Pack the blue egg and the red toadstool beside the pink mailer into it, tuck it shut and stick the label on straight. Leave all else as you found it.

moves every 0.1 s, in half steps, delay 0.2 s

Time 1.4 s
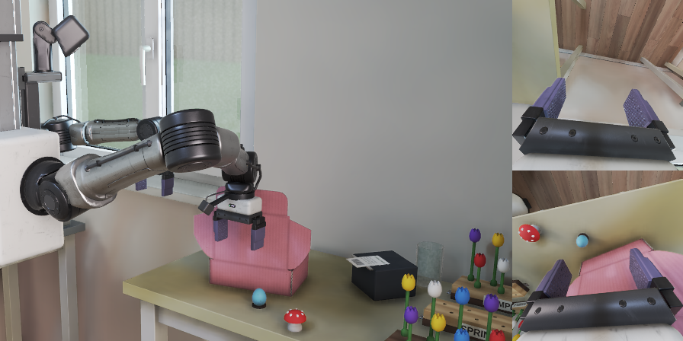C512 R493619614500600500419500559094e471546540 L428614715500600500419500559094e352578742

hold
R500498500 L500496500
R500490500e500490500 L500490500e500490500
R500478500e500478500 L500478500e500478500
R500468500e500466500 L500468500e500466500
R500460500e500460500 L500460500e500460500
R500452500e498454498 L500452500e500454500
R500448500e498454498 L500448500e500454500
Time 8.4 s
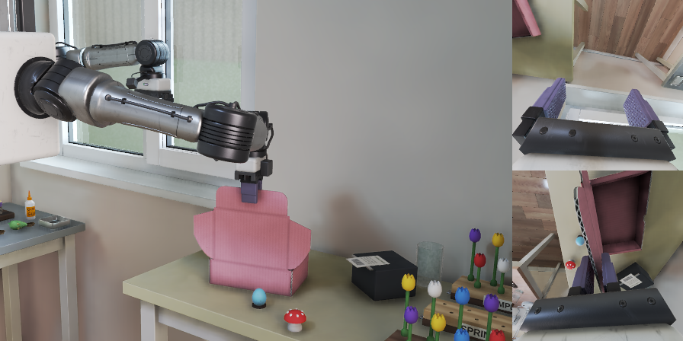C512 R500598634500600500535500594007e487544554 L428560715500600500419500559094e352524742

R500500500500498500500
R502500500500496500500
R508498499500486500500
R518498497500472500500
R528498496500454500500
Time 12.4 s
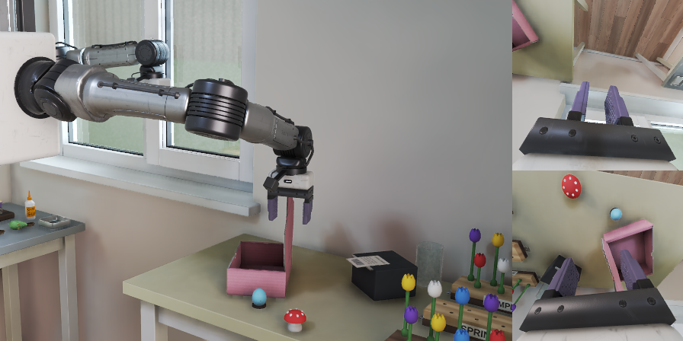C512 R522607605500600500406500535071e482530541 L428560715500600500419500559028e352524742

R507582416500524500500
R511582426500524500500
R512578435500524500500
R511560456498520500500
R506538475498512500500
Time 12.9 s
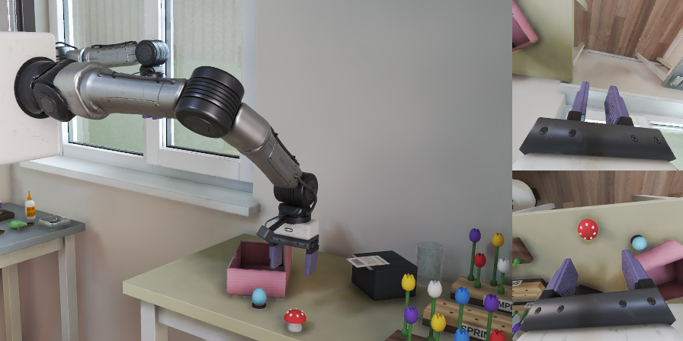C512 R524628584500600501416500554071e480529539 L428560715500600500419500559028e352524742

R504516489500506498500 L500500500
hold
R500500500500500500500
hold
hold
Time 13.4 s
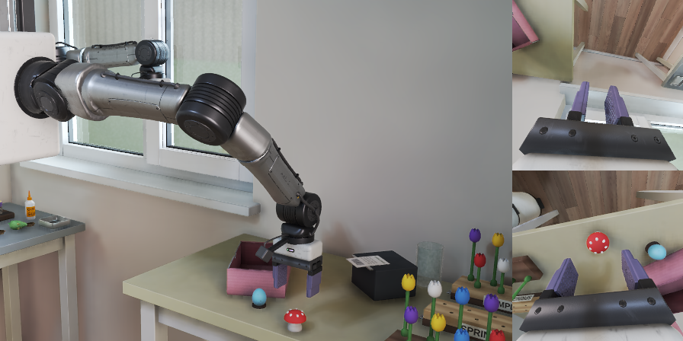C512 R524633581500600500419500559071e481531539 L428560715500600500419500559028e352524742

R500510500500500500460
R498526498500500500460
R496550499500500500460
R498566498
R498570500500500500460
R500564500500500500460
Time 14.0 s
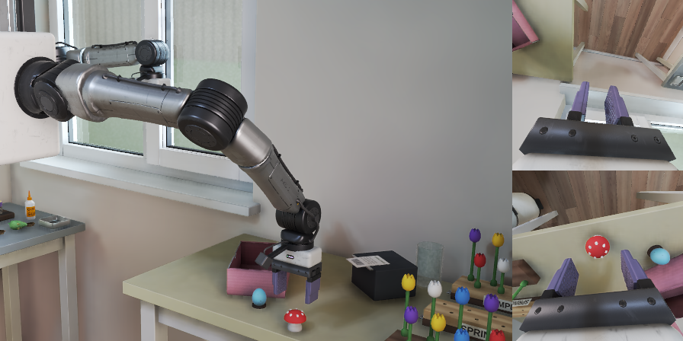C512 R524640580500600500419500559060e482538542 L428560715500600500419500559028e352524742

R500546498500500500460
R498534498500500500490
R497534496498500498490
R497534496498500498490
R495530497498500498490
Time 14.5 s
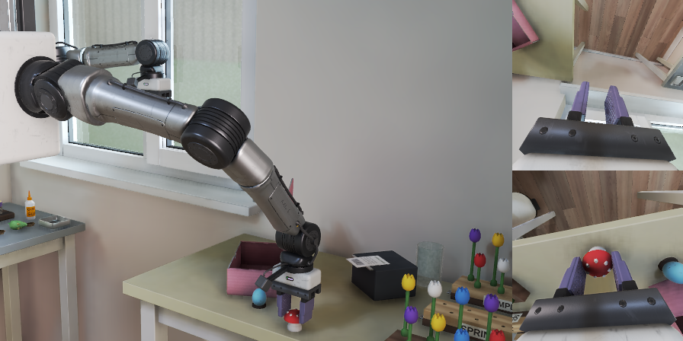C512 R524649581500600501419499559044e482543544 L429560715500600500419500559028e352523742

R495528497498498498490
R497520496498498498490
R497516496498500500490
R495514497498500500490
hold
